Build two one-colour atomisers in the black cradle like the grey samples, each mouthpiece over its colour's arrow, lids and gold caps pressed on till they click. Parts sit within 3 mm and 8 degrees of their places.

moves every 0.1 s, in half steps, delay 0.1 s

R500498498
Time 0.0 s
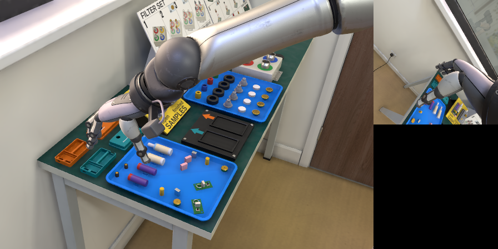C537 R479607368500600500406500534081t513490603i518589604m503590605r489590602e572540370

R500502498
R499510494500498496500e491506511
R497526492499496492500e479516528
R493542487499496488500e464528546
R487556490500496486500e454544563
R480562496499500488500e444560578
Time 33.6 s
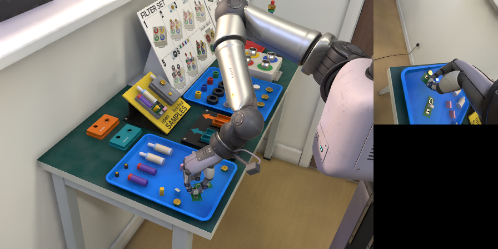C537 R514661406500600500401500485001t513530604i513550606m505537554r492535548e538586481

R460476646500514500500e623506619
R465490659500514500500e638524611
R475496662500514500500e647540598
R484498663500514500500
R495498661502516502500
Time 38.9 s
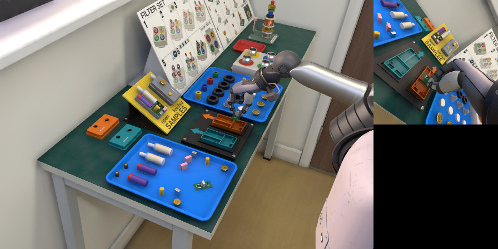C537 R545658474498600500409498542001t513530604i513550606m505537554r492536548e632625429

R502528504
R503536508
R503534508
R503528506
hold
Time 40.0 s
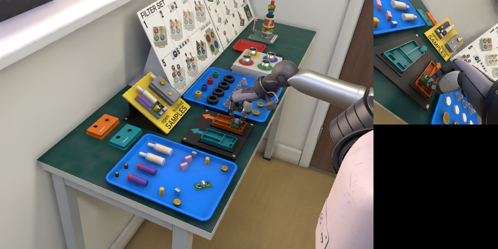C537 R546666476498600501409498542001t513530604i513550606m505537554r492536548e632625428

R498512498
R498512498
R498510498
hold
hold
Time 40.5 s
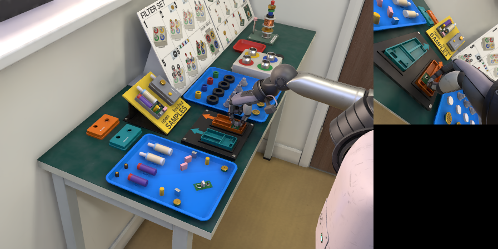C537 R546669475498600501409498542001t513530604i513550605m505537554r492536548e632625428

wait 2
Rt501506498i501495498
Rt500502500i500498500
Rt500499500i500501500
R498500500t500498500i500502500
Rt500497500i499504500
Rt500496500i499505500
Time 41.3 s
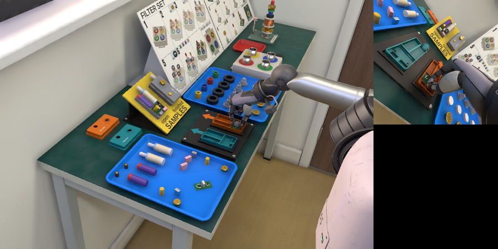C537 R546669475498600501409498542003t513528605i513551605m505537554r492536548e632625428

Rt500496500
Ri499505501
Rt500497500i499506501
R498496500
R498492500t500499500i499507501
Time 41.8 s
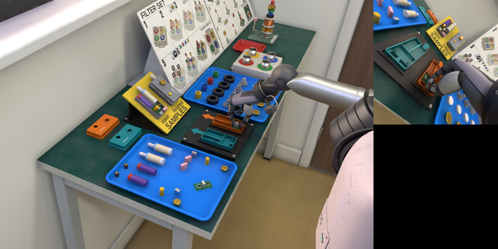C537 R547668475498600501409498542008t513524604i513553605m505537554r492536548e632625428

R498486498i500505500
R498482498i500499500m500499502r500499503
R498484498i500497500m500500504r500499504
Rm500499506r500499505
Rm500499504r500499504
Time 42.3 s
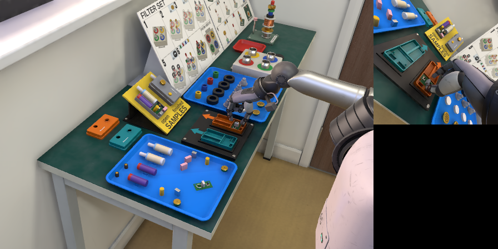C537 R546666476498600501409498542011t513523604i512557606m505536556r492535551e633625429

Rm500500504
Rm500500502r500500502
Rr500500501
R497500496500498500500m500501501
R495500489500490500500i500499500e498508498
R489498476500476500500m500501501
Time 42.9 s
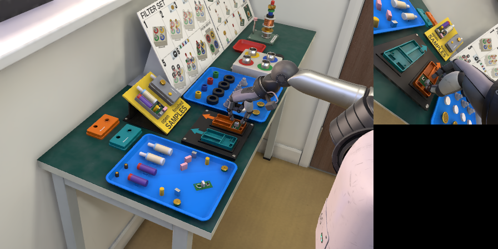C537 R546666476498600501409498541010t513523604i512556606m505536561r492534555e632625429

R484496464500460500500
R476496449500442500500
R471496436500428500500e484494518
R466496427500418500500e475496525
R465496423500414500500e468494530
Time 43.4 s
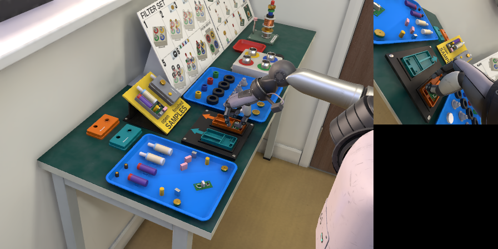C537 R543665467498600501401498511010t513523604i512555606m506537562r492534555e631624430

R463496421500412498500e459490537
R463496421500412498500
R465498421500412498500
R465498423498412500500
R465500423498412500500
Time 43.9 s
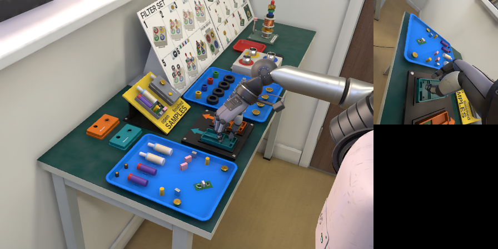C537 R535665451499600500414499449010t513523604i512555606m506537562r492534555e623622438

R465498423500412500500
R465498421500412500500
R465498421500412500500
R465500421500412500500
R467500424500412498500
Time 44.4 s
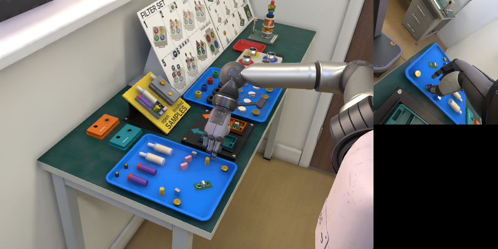C537 R527665433499600500470499405010t513523604i512555606m506537562r492534555e601607450

R468500428500418498500
R472498432500426500500
R476500445500440500500
R483498460500456502500
R489498475500474502500
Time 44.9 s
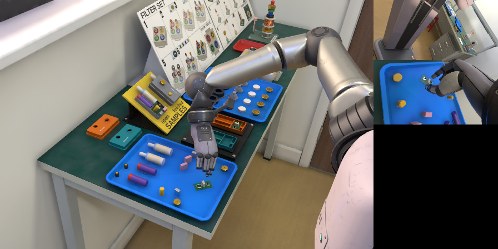C537 R521665419500600500525500403010t513523604i512555606m506537562r492534555e578593451

hold
R499498494500496500500
hold
R500500498
hold
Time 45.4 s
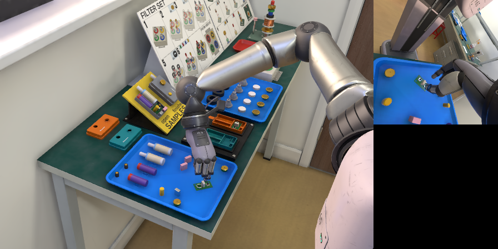C537 R520665417500600500533500406010t513523604i512555606m506537562r492534555e575592450

hold
hold
R502498500
R504498500
hold
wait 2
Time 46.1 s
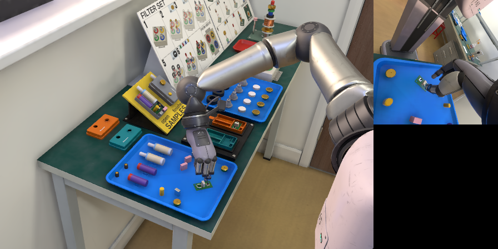C537 R521665417500600500533500406010t513523604i512555606m506537562r492534555e576592451

R500518498
R500536498
R500542498
R500534498
hold
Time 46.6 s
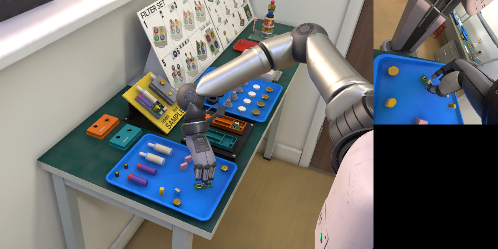C537 R521671417500600500533500406010t513523604i512555606m506537562r492534555e574593450

R500508498
hold
hold
hold
Rt500504500i501494500
Rt500505500i501493500
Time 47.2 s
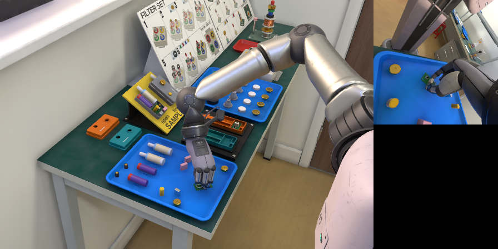C537 R521672417500600500533500406010t513523604i512555606m506537562r492534555e573593450

Ri501493500
Rt500504500i501493499
Rt500502499i500495498
Rt500507498i501492497m500500498r500500498
Rt501508497m500500497
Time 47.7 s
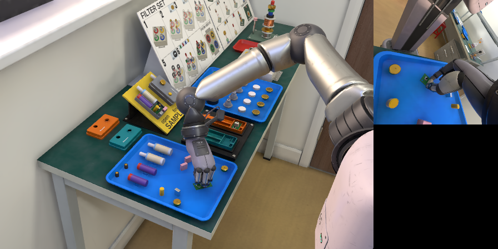C537 R521672417500600500533500406003t512526605i513548606m506537562r492534555e573593450

Rt501509498i501493498r500500497
Rm500500497
Rr500500498
hold
Rt501507498i501492497m500500497r500500498
hold
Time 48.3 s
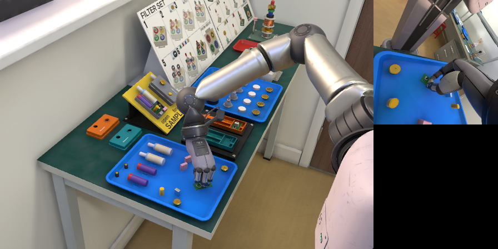C537 R521672417500600500533500406002t512528605i513548606m506537558r492534551e573593450

R500492498
R500478498m500500498r500501498
R500464500500504500500
R503454506500514500500
R508460517500530500500
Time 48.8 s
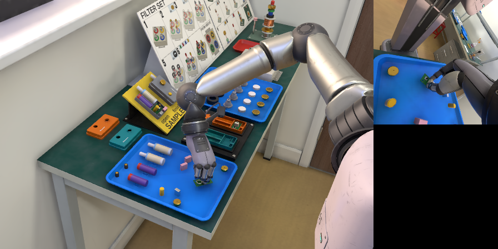C537 R521668417500600500532500405002t513527605i513548605m506537554r492535549e574593450

R513474528500550500500
R518488538500568500500
R521496545498582498500
R522498549498590500500
R524500551498594500500
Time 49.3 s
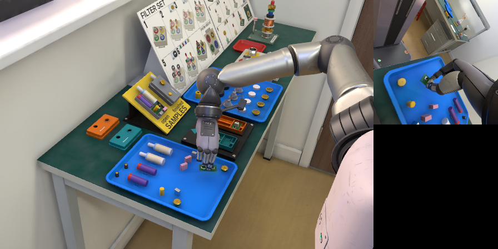C537 R524664426500600500481500402002t513527605i513547605m506537554r492535548e597604451

R524500553498596500500
R524500553498596500500
R524500553500596500500
R524498553500594500500
R524498555500594500500
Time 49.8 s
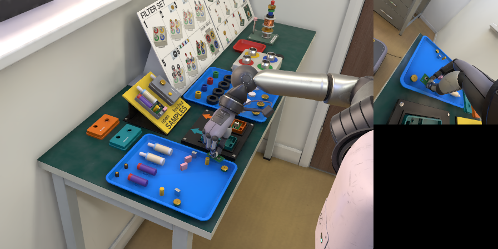C537 R529664437499600499422498438002t513527605i513547605m506537554r492535548e618622440

R524498555498596500500
R522498553498596500500
R522498553500596500500e545516457
R522498551500592500500e535518462
R520500549500588502500e526518467
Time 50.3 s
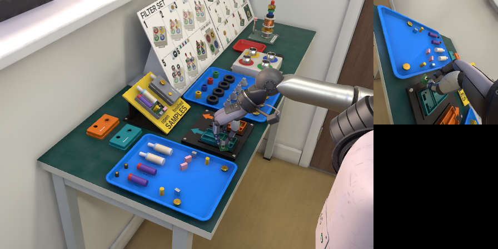C537 R534664450498600499400498504002t513527605i513547605m506537554r492535548e629626431

R517500542500576502500e517516476
R514498534500560502500
R508502521500540500500
R503508510500522500500
R500510502
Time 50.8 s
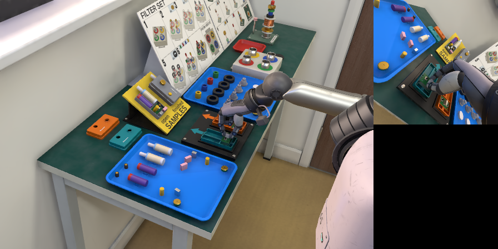C537 R537665456497600499410498543002t513527605i513547605m506537554r492535548e632628428

R500506500502504500500
hold
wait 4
R496500498
hold
hold
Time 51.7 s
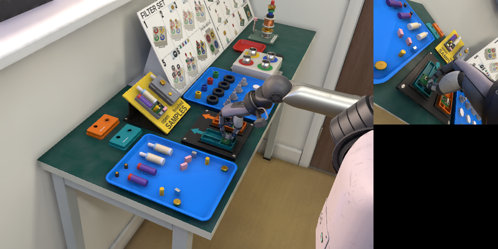C537 R537666457497600500411497545002t513527605i513547605m506537554r492535548e632628427

hold
R498500498
R498504498500498498500t502508497i501494498r500501500
R498508498
R498512500
R498512500
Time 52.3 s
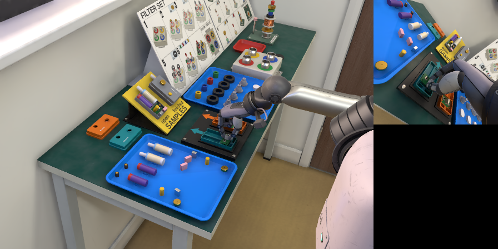C537 R537667456498600500410498544002t513528604i513548606m506537554r492536548e631628428

R498512498
hold
hold
R498504500500500500500
hold
hold
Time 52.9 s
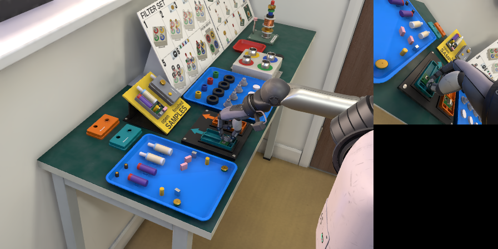C537 R537668457497600501410497544002t514528604i513548606m506537554r492536548e631628428

R500494498
R500486498t500507498i501493498
R498486498
R498490498
hold
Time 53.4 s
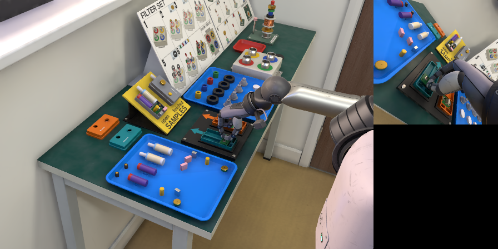C537 R537667457497600500410497544002t513528604i513548606m506537554r492536548e631628428

hold
hold
R500500500500494500500
R500500500500490500500
R500506500
R500510498
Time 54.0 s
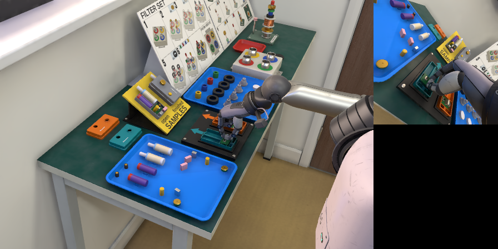C537 R537667457497600500409497541002t513528604i513548606m506537554r492536548e632628428

R498512498500498500500
R498510498
hold
hold
hold
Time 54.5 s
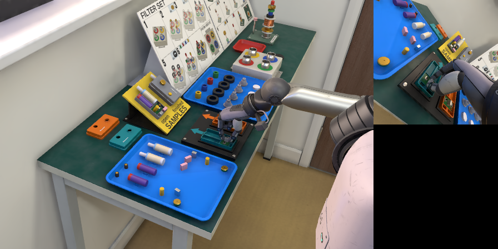C537 R537668457497600500408497540002t513528604i513548606m506537554r492536548e632628428

Rt500505499i501494498
Rt500502500i500498500
Rt500499500i500501500
Rt500498500i500503500
Rt500497500i499504500
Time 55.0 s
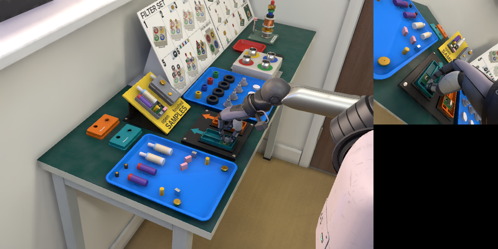C537 R537668457497600500408497540004t513526604i513548606m506537554r492536548e632628428

Ri499504500
Ri499505500
R498500500t500500499
Rt500502500i499505501
Rt500502500i499504501
